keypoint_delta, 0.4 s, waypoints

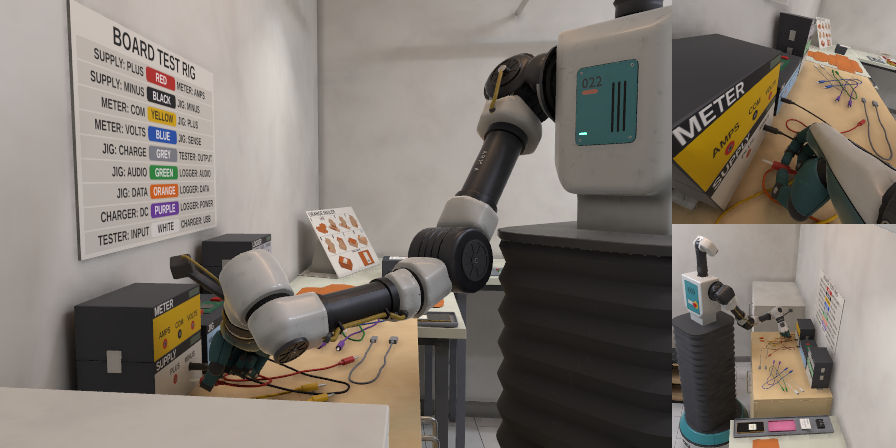R -181 298 791, -43 90 6, 14 0 99, 0, tips 19 35 106, 19 55 108, 7 45 63, -10 43 56, -22 41 51. Base. Camera 1198, 0 8 100, 100 1 0

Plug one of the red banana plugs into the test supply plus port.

R472497504506502505505502496t500504498i501496497m500500500r500500500l501499501 B500500500
